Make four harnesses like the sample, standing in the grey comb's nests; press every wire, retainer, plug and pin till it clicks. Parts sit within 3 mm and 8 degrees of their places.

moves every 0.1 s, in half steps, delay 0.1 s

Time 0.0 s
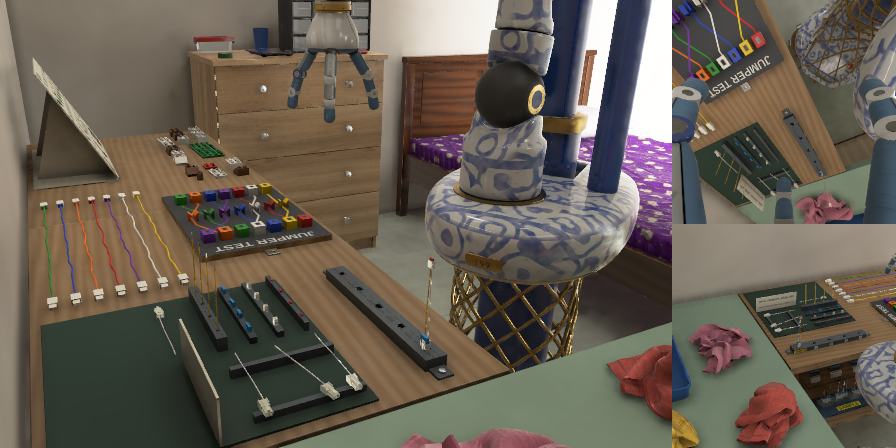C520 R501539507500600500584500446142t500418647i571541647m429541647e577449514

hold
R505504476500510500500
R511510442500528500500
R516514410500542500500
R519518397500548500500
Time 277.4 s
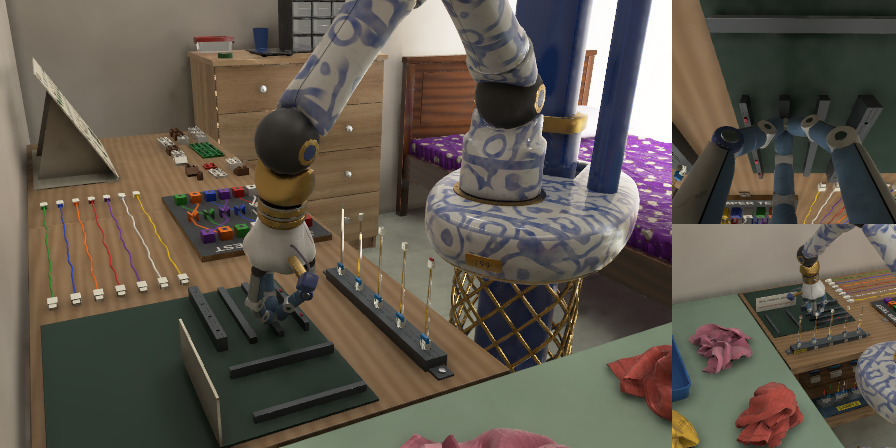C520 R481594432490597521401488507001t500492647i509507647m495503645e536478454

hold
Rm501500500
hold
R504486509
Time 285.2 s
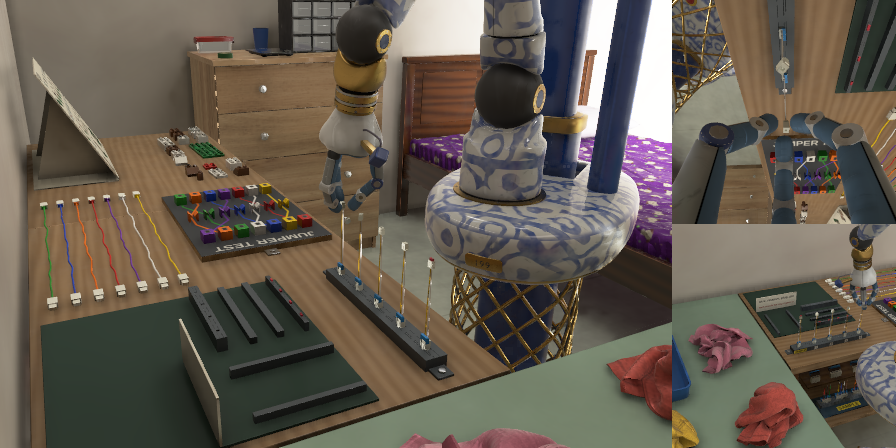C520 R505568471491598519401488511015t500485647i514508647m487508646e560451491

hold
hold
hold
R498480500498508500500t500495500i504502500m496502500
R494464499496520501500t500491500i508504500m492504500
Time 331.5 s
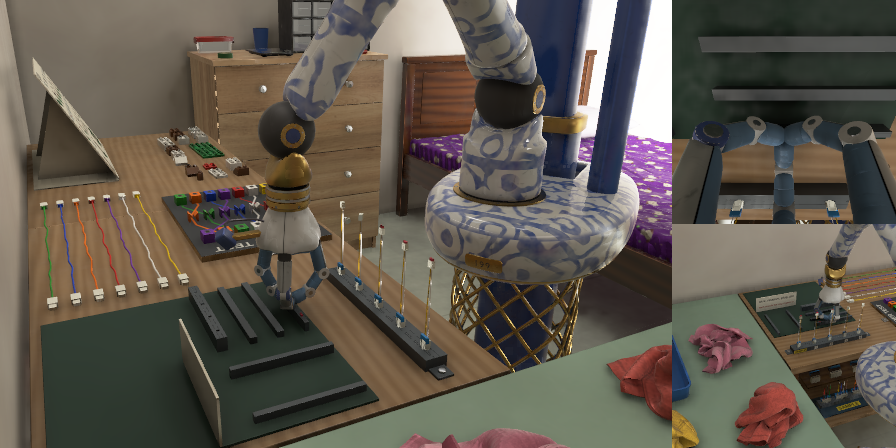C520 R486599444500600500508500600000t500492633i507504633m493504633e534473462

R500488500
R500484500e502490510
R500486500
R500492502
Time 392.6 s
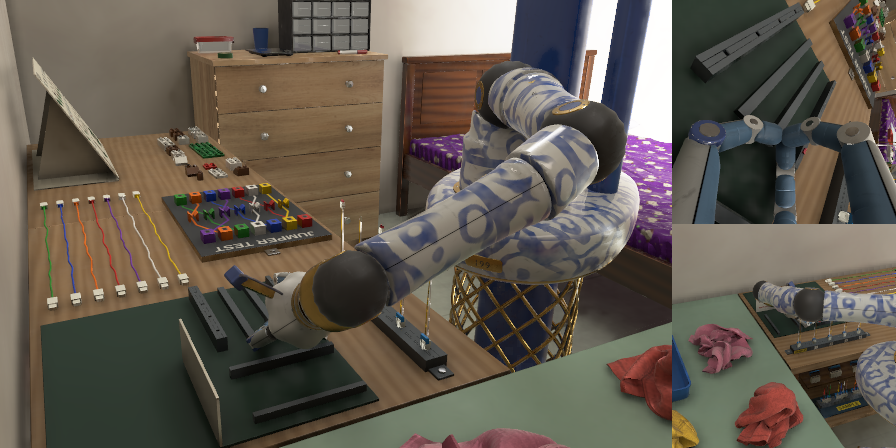C520 R482597430466557575572465560002t500490633i505503632m492506634e572534420

Rt500498500i502501500m498501500
Rt500495499i507504500m495502499
Rm496501499
hold
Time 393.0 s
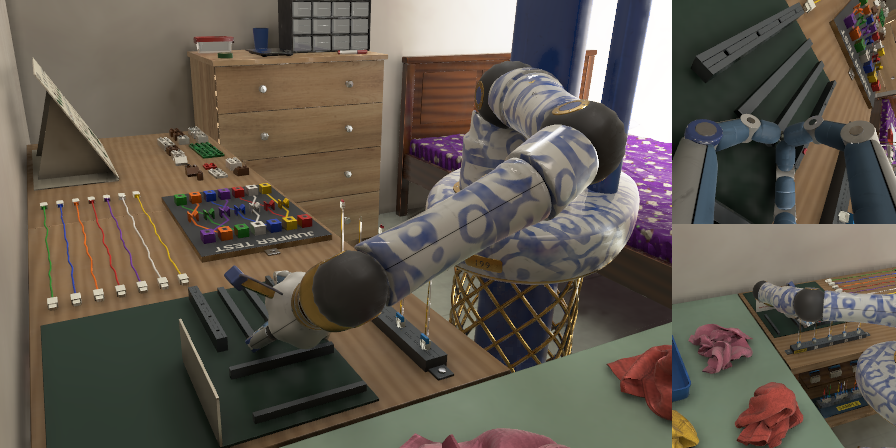C520 R482597430466557575572465560009t500487633i509505632m489508633e572534420

hold
hold
hold
R503492495
R504482493
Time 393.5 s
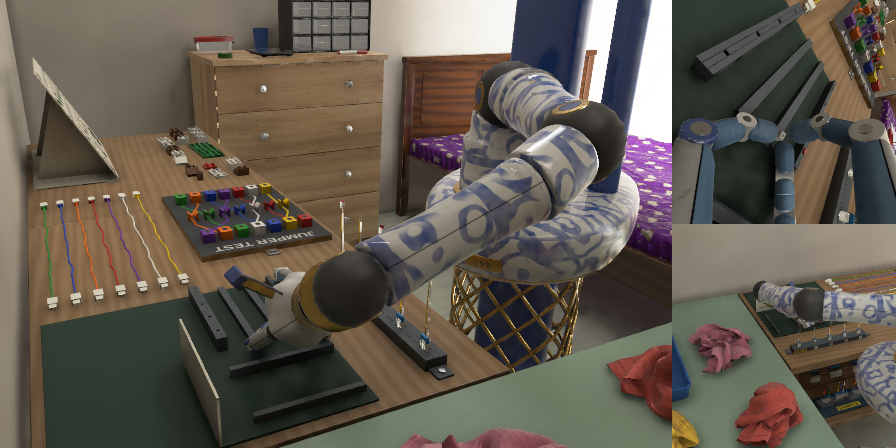C520 R482597430466557575572465560014t500485632i513507632m487508633e572534420

R506474490
R504470491
R503464493501494496500e520506499
R503462495502484489500e529496499
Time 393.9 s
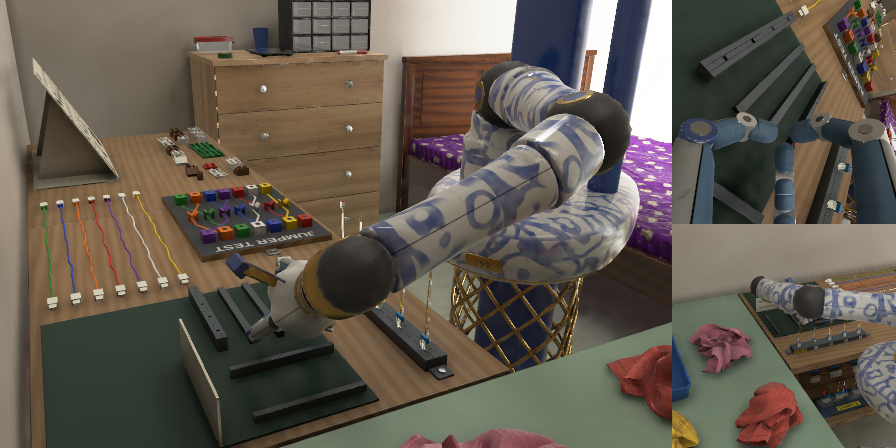C520 R483592428465557574572465560014t500485632i513507632m487508633e573531420

R504472499504472481500e533470502
R500484502506460474500
R499490504507454470500
R501492504507452468500
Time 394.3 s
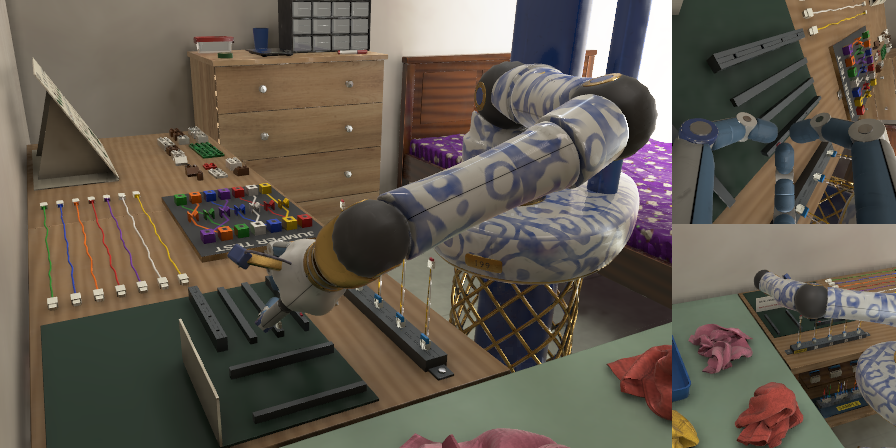C520 R483587428458561567550453573014t500485632i513507632m487508633e579527421

R499492504505454468500
R499492504505454468500
R499492504507454468500
R499490504507454468500
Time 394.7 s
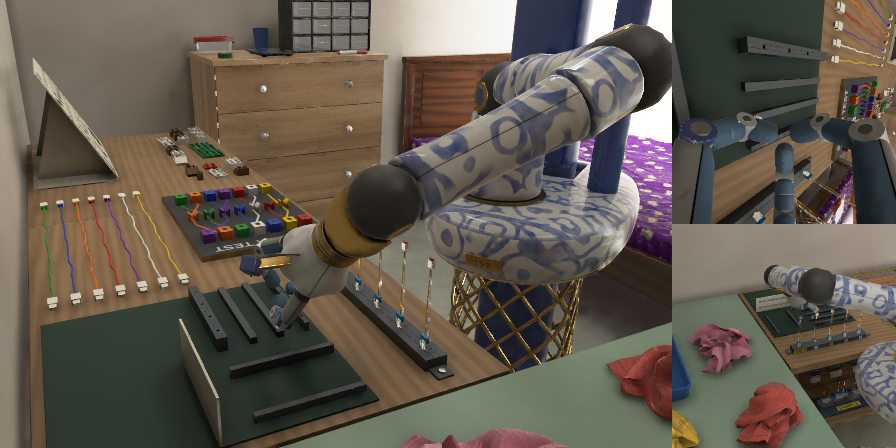C520 R483586429453570554510443582014t500485632i513507632m487508633e583514423

R499490504505452468500
R497492505505454468500
R497492505505454468500
R497492505507454468500
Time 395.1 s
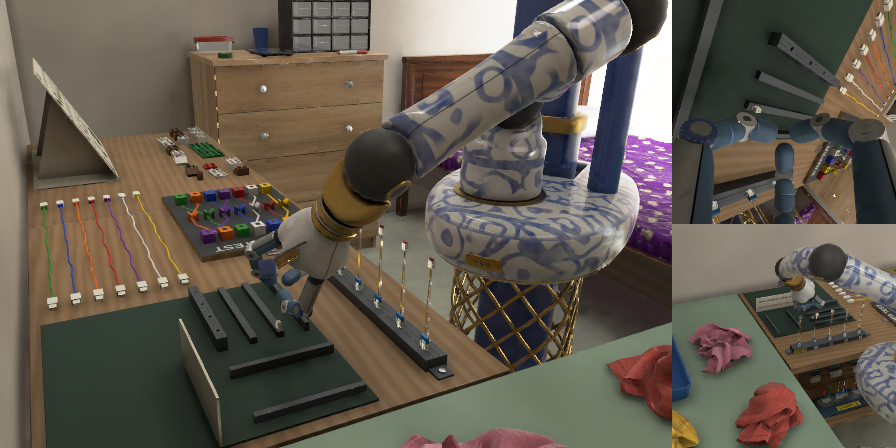C520 R483585429455579541469443576014t500485632i513507632m487508633e580499428

R497492505507454468500
R497492505505454468500
R497492505505454468500
R497492505504454466500
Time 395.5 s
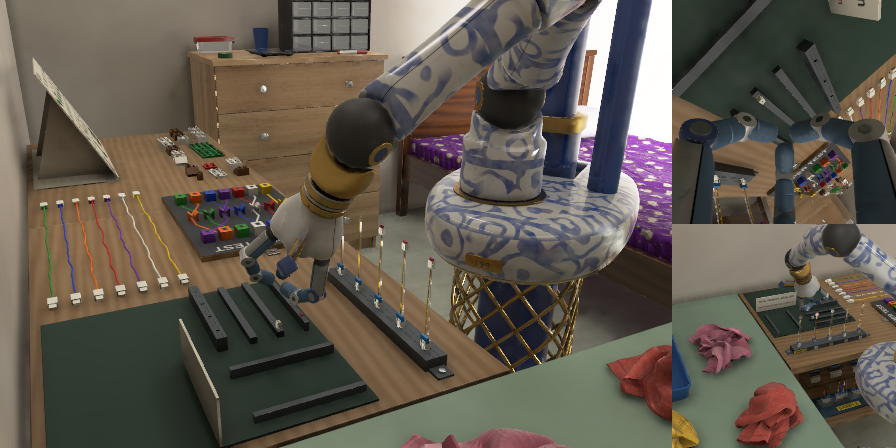C520 R483583430462588530433452556014t500485632i513507632m487508633e571485435

R497492505506454466500
R497492505506454466500
R497494503505454468500
R497494503505454468500
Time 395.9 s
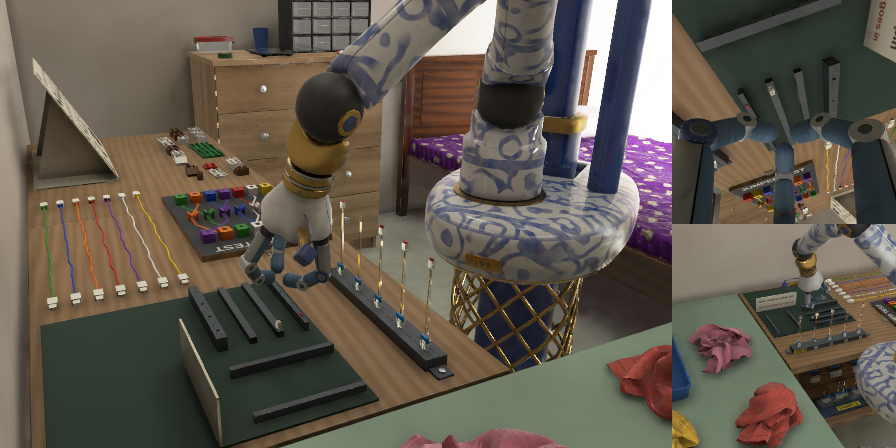C520 R482582430475594523409469527014t500485632i513507632m487508633e559476444

R497494503505458470500
R497494503504464474500
R499498502502478483500
R498498500
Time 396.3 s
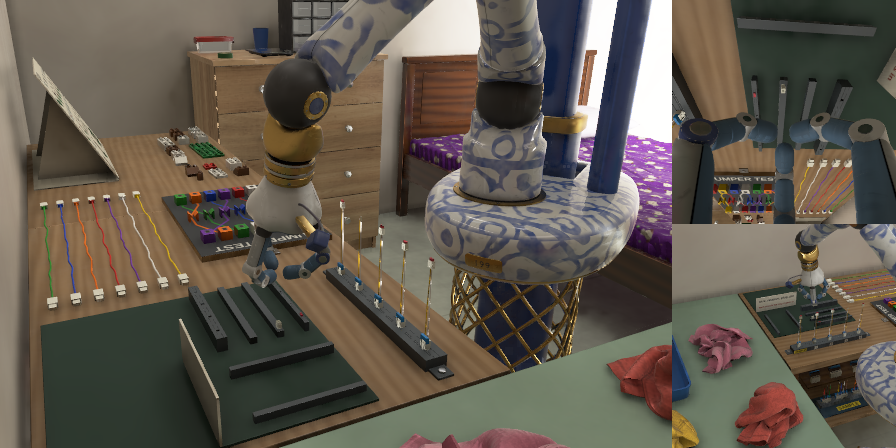C520 R482581430488597520401488499014t500485632i513507632m487508633e549474450

R500500500
hold
Rt500500501i501500501
Rt500492507i507504507m493503506
Rt500474515i525514516m475514515
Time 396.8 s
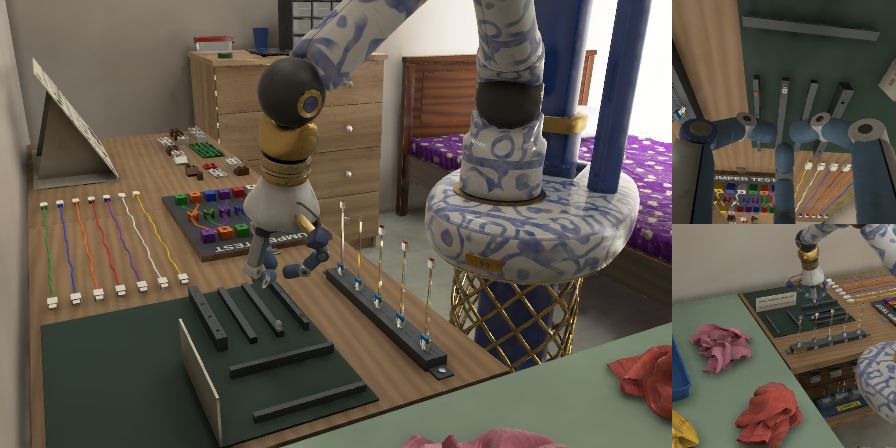C520 R482581430489597520401489498015t500484633i513507633m487508633e548474450

Rt500451516i544525516m456525516
Rt500447508i545526508m455526509
Rt500462500i536521499m464521499
Rt500478496i520512496
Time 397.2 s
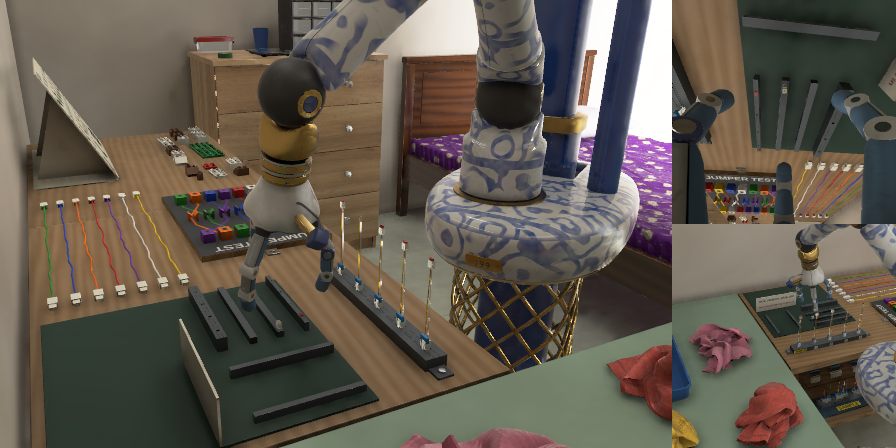C520 R482581430489597520401489498117t500432650i557532650m443533650e548474450

Rm490505497
Rm496502499
hold
Rt500502500i500500499m501500500
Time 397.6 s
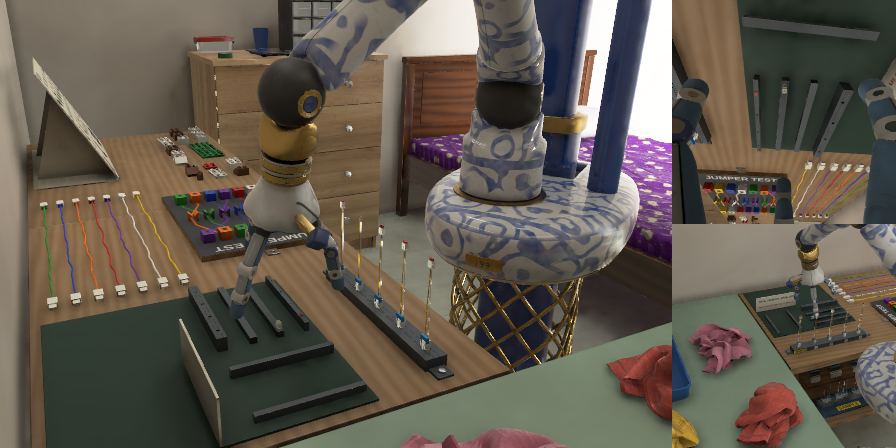C520 R482581430489597520401489498142t500418647i570541647m429541647e548474450

Rt500512500i495497500m506497500
Rt500513500i490494500m510494500
Rt500511500i490494500m510494500
Rt500507500i491495500m509495500
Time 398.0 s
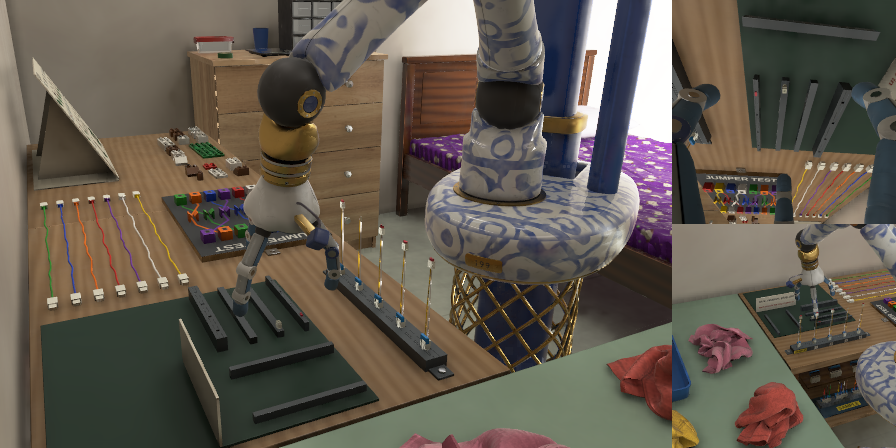C520 R482581430489597520401489498128t500430647i563536647m437537647e548474450

Rt500505500i491495500m509495500
Rt500504500i490495500m509495500
Rt500505500i491495500m509495500
Rt500506500i491494500m509495500
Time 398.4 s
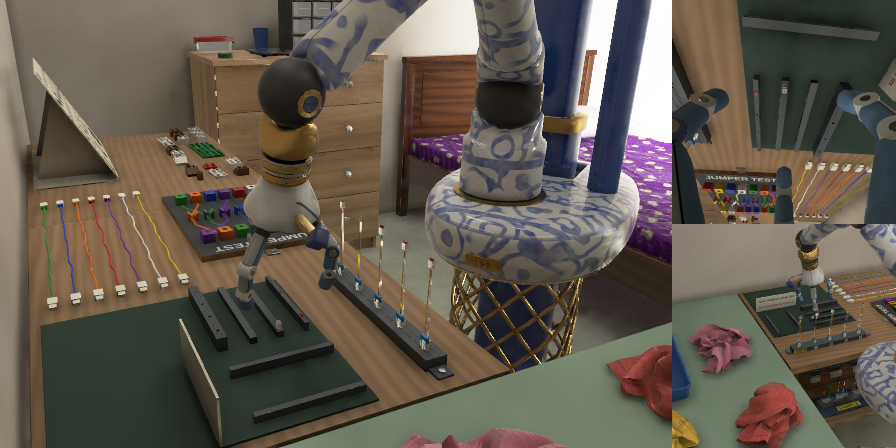C520 R482581430489597520401489498107t500436647i552530647m447530647e548474450

Rt500507500i490494500m509495500
Rt500508500i490494500m510494500
Rt500508500i490494500m510494500
Rt500508500i490494500m510494500
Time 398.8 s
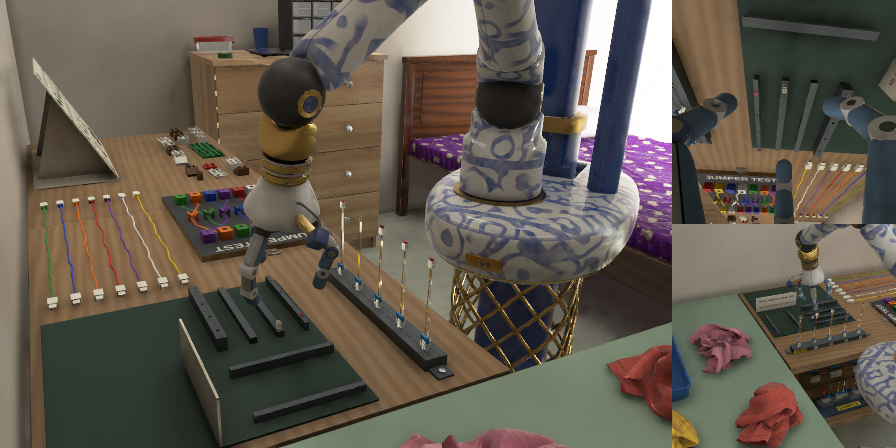C520 R482581430489597520401489498085t500445647i541523647m458524647e548474450

Rt500508500i489494500m510494500
Rt500509500i489494500m511494500
Rt500512500i489494500m511494500
Rt500512500i489494500m511493500
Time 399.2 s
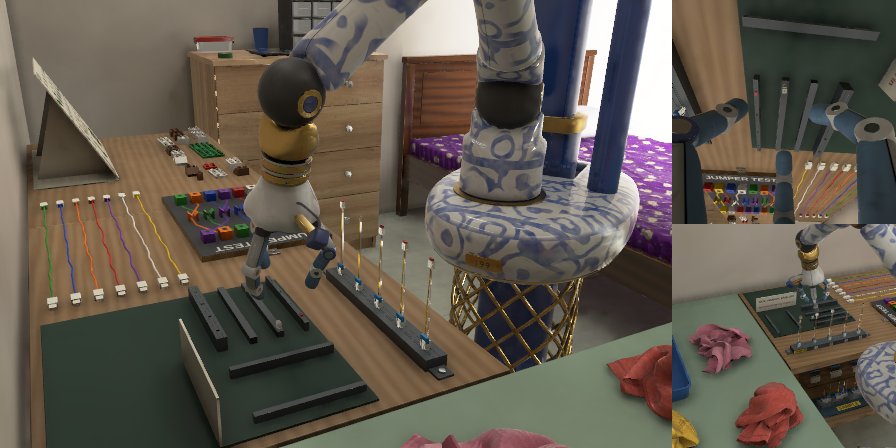C520 R482581430489597520401489498059t500455647i529517647m470517647e548474450

Rt500513499i489493499m511493499
Rt500513499i489493499m512493499
Rt500513500i495497500m505497500
Rt500512500i496498500m505498500
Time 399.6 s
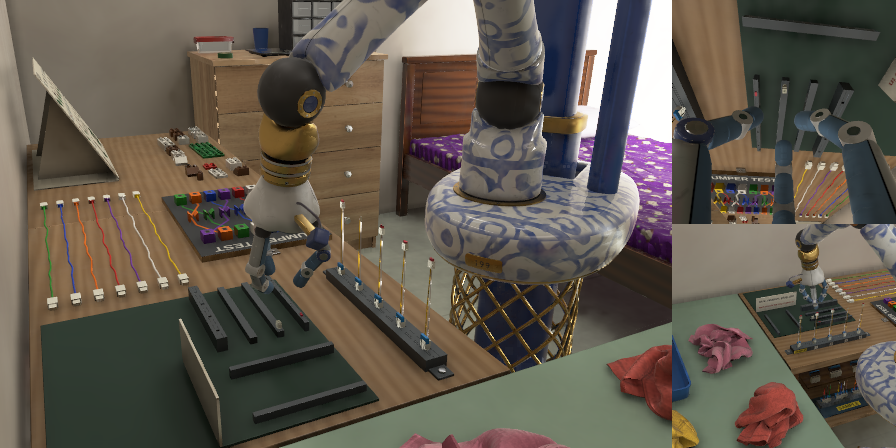C520 R482581430489597520401489498029t500472646i516509647m483510647e548474450

Rt500511500i497499500m503498500
Rt500505498i490495496m510495496
Rt500499500i499500500m501500500
Rt500503499i497498499m503498499
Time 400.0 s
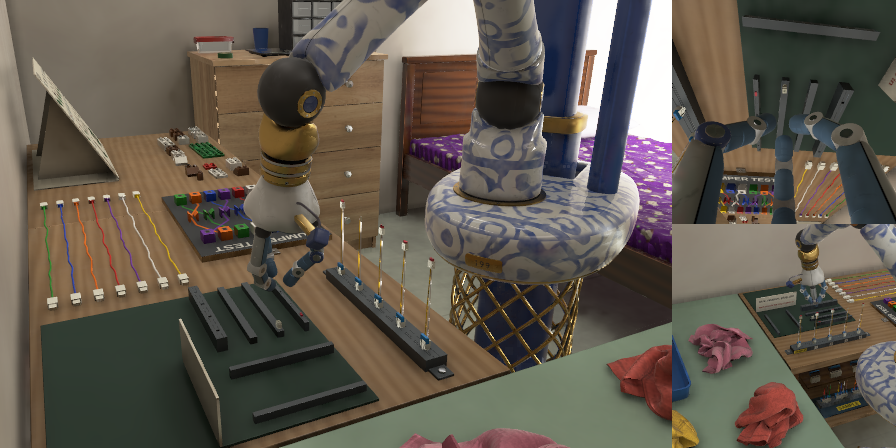C520 R482581430489597520401489498012t500483646i510506645m489506645e548474450

Rt500512495i489493493m511493493
Rt500499501i502501501m498501501
Rt500498501i502501501m498501501
Rt500496503i506505504m494504504
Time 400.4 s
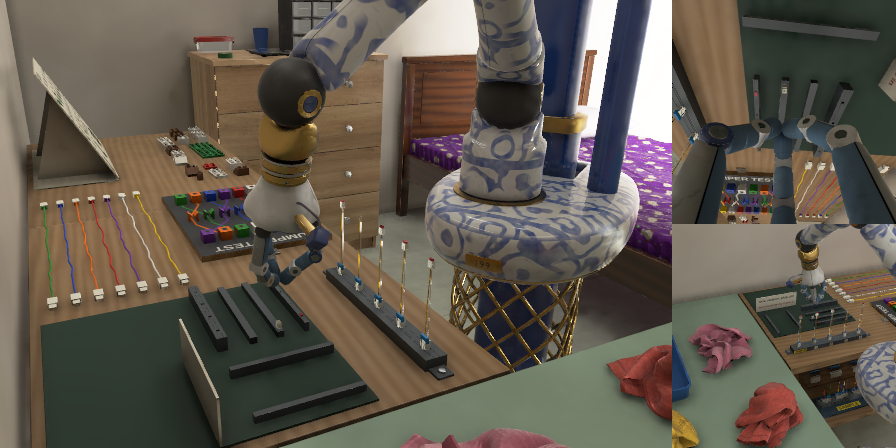C520 R482581430489597520401489498005t500486645i508504644m492504644e548474450

Rt500500501i504503502m496503502
R500520500
R500548500498502500500
R500560500
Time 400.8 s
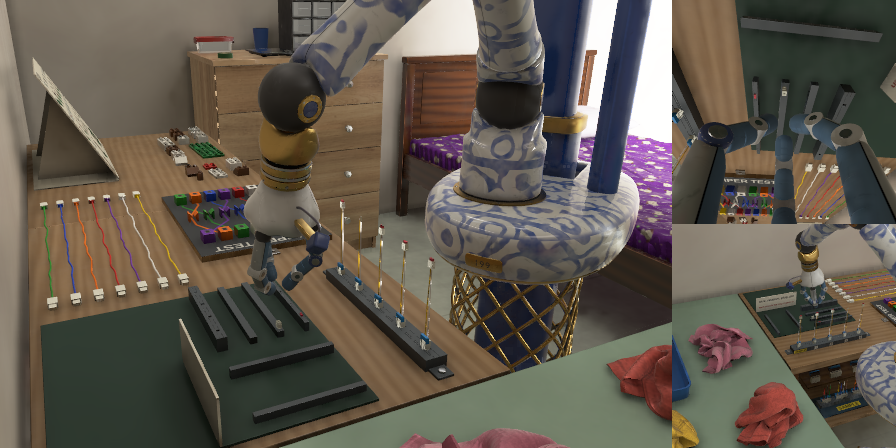C520 R482584430489597520401489498015t500484647i513508647m487508647e548475450

R500556502
R500536502
R500516500
hold
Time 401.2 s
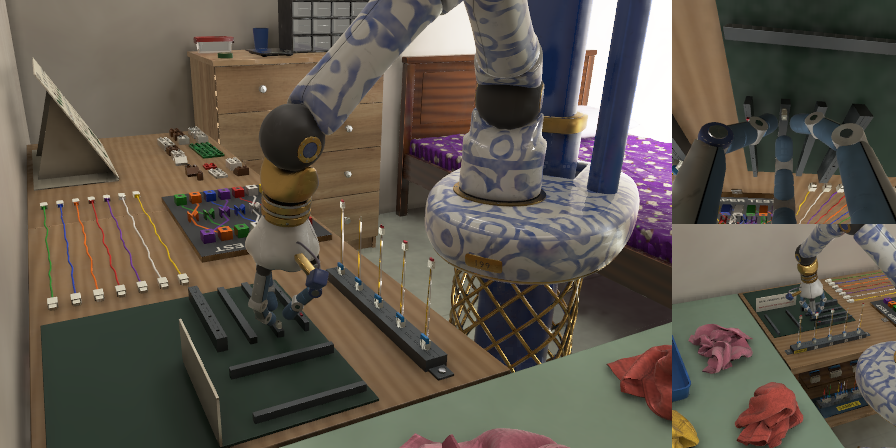C520 R482593430489597520401489499015t500484647i513508647m486508647e545480446

hold
R500510500
R500518500500498502500
R500516500
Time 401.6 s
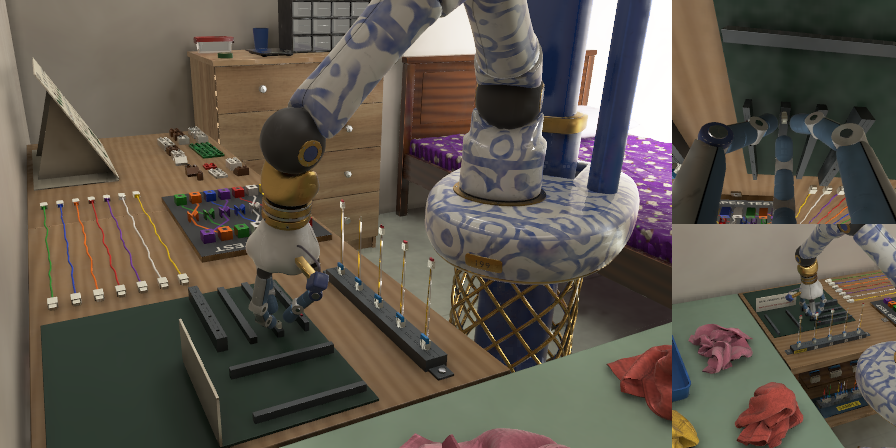C520 R482595430489597520401489499015t500484647i513508647m486508647e544481446

hold
hold
hold
Rt500505500i495497500m505497500
hold
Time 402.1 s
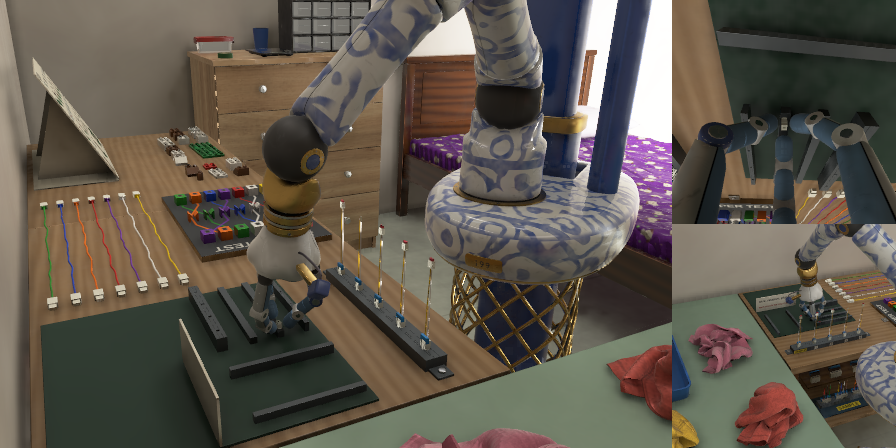C520 R482596430488597520401488498015t500485647i513508647m486508647e544482445

Rt500505500
Rt500505500i495497500m505497500
Rt500501500i499499500m505497500
Rt500499499m505497499
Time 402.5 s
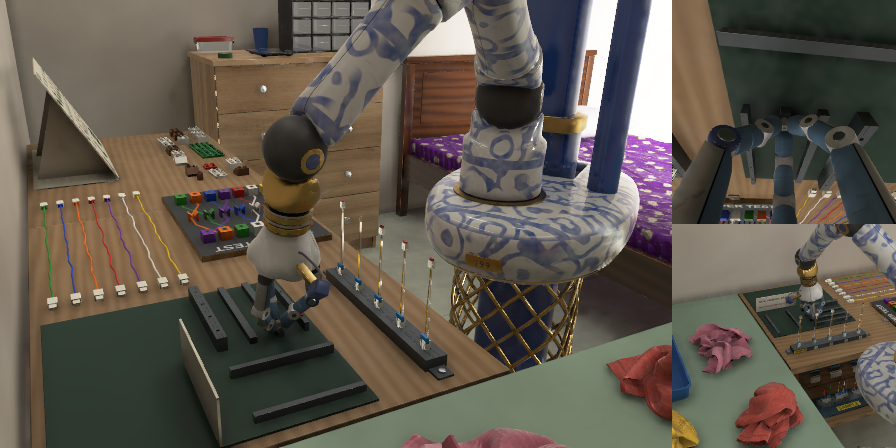C520 R482596430488597520401488498004t500490647i509506648m492505647e544482445

Rt500504498i495496496m503498497
Rt500506498i493495496m503498497
Rt500506498
Ri495495497
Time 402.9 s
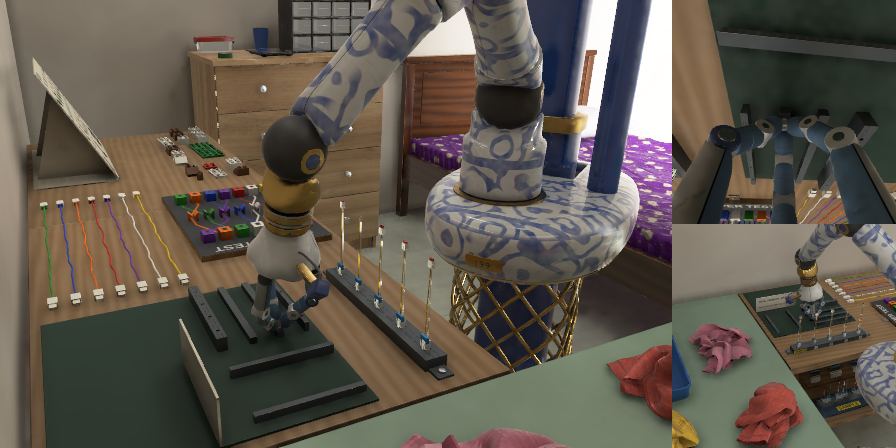C520 R482596430488597520401488498000t500491647i508506647m495503645e544482445

Ri495494497
Rm501499499
R500496500
R500490500
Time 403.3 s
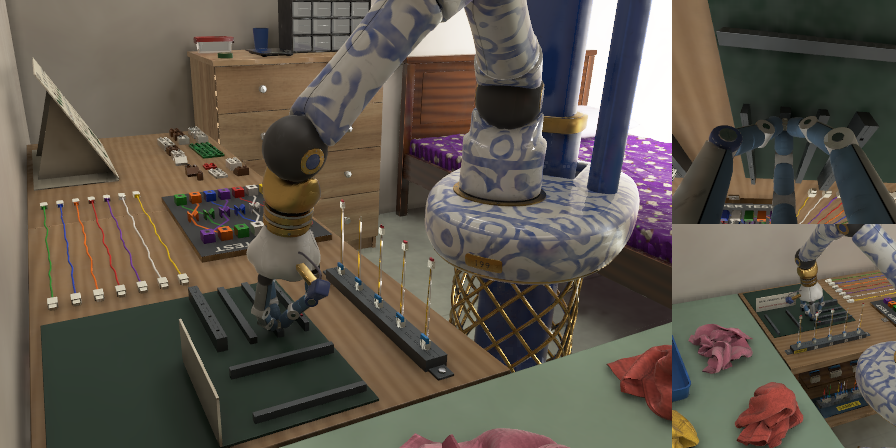C520 R482596430488597520401488498000t500491647i507506647m495503645e544482445

R500486500
R500486502
R500490502i496493497m501500500
R500494500
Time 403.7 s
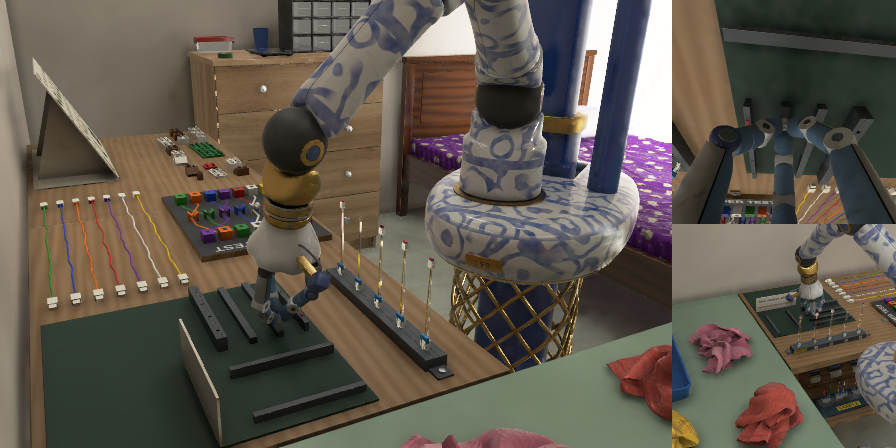C520 R482594431488597520401488498000t500491647i507506647m495503645e545480446

hold
hold
hold
R510472516497502497500
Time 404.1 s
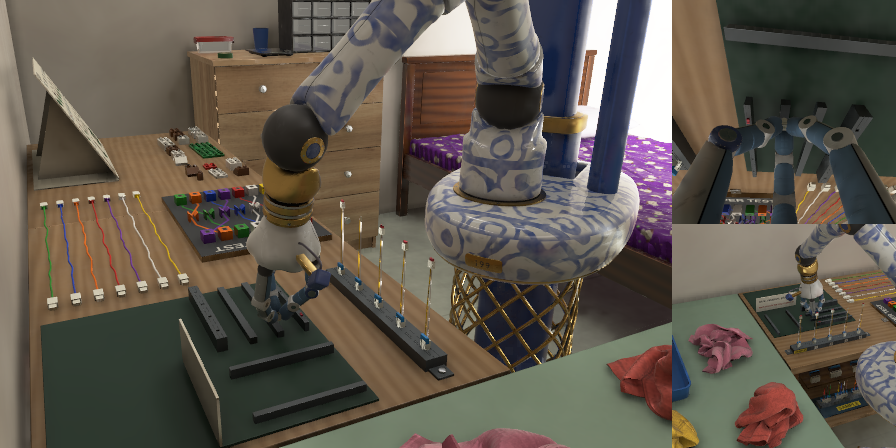C520 R482593430488597520401488498000t500491647i508506647m495503646e545480446

R524446533493502496500
R539430553490502494500
R547428561490504494500
R550428566492504492500
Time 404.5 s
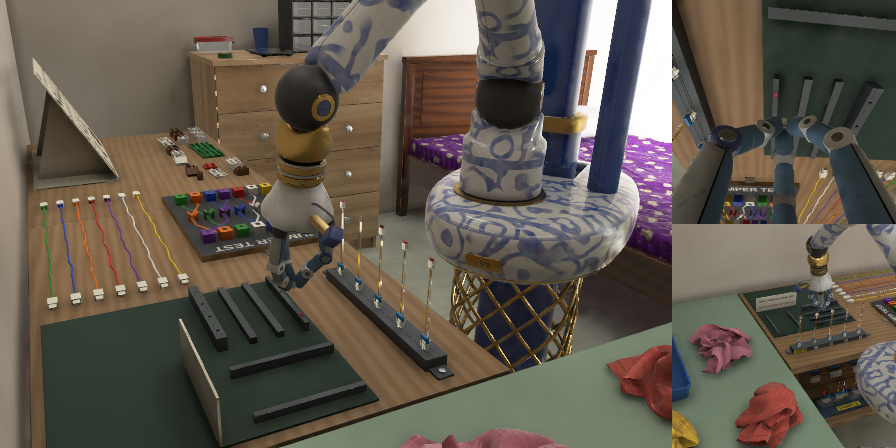C520 R488582438491599514400491500000t500491647i508506647m495503646e549471454

R550430566492504492500
R550432564492504492500
R553440560492504492500
R554466547494504493500
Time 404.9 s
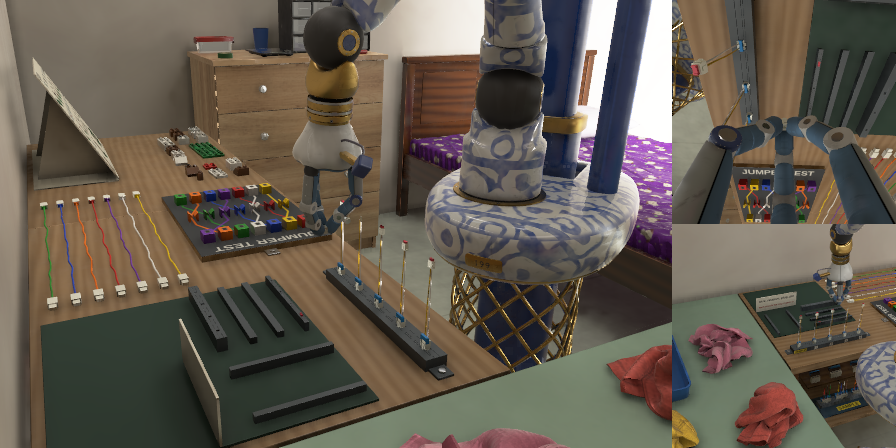C520 R499568451496600507400496503000t500491647i508506647m495503646e557457474

R548492530
R527504512
R511502504
hold
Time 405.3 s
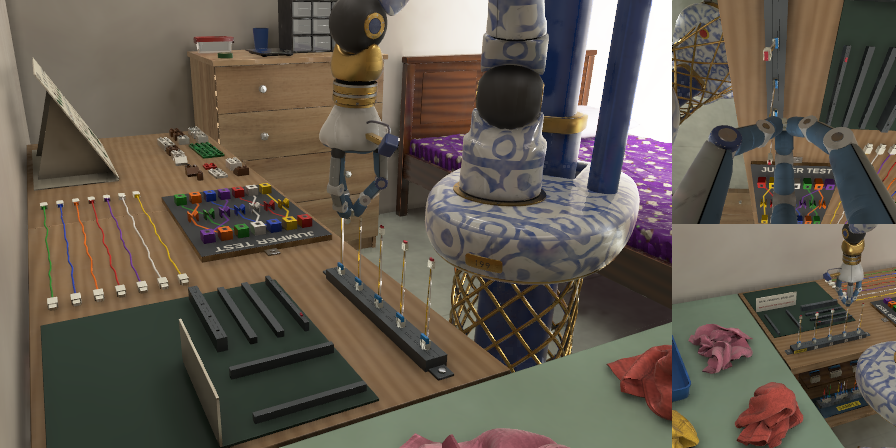C520 R507566456498600505400498504000t500491647i508506647m495503646e562452485

hold
R505500503
R512500506
R514500507
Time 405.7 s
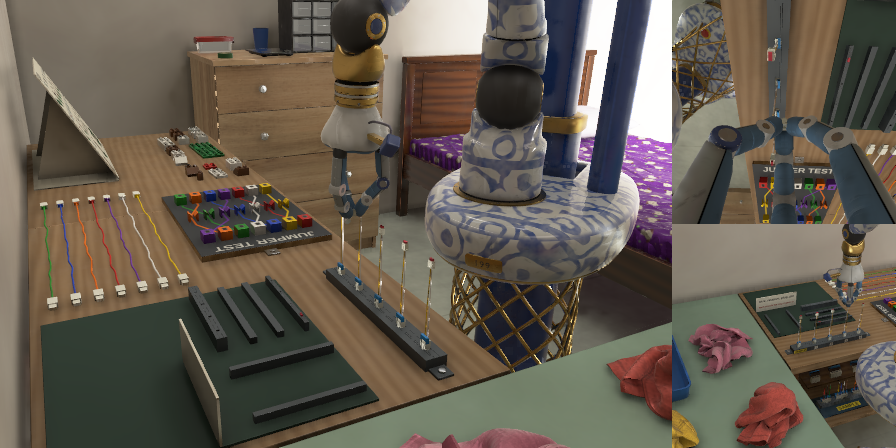C520 R508566457498600506400498504000t500491647i508506647m495503646e562452486

R514500505
R509500504
hold
R500504500
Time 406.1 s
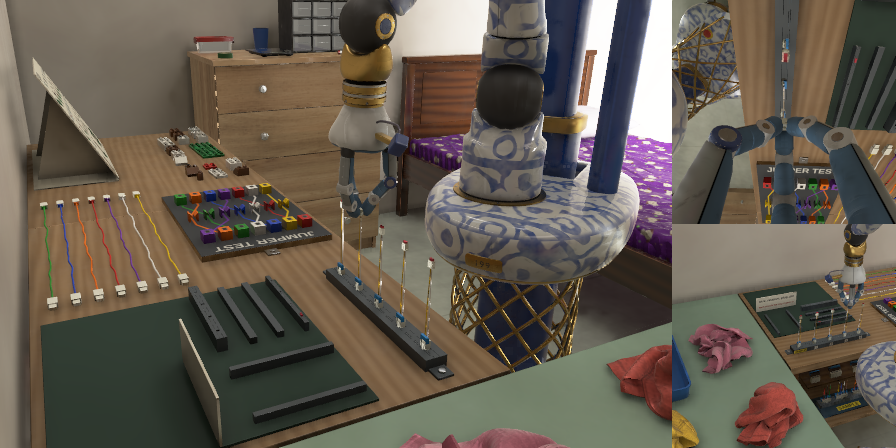C520 R510566458498600506400498504000t500491647i508506647m495503646e564451488

R500508500
R500508500
hold
hold
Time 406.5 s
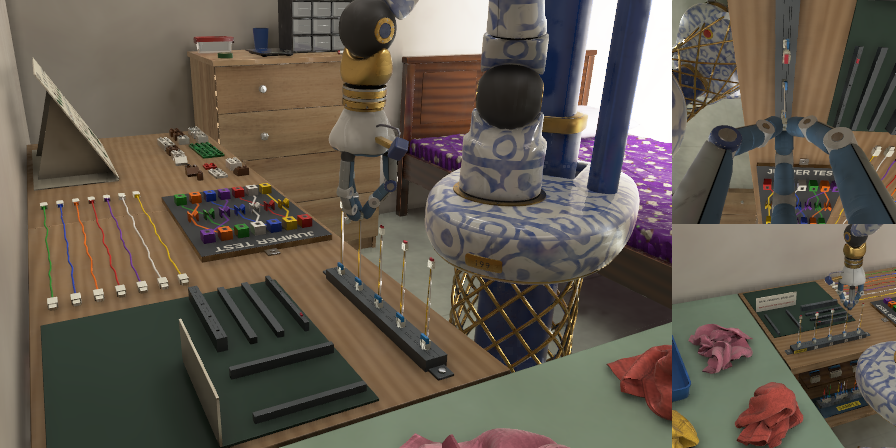C520 R511567458499600506400498504000t500491647i508506647m495503646e563452487

hold
hold
R500500500
R500502500
hold
R500502500
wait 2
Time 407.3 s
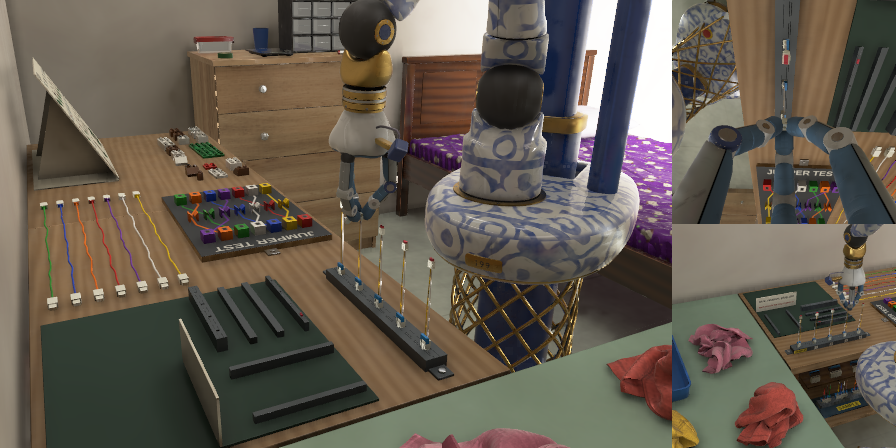C520 R510568458498600506400498504000t500491647i508506647m495503646e563452487

hold
hold
R500502500
hold
hold
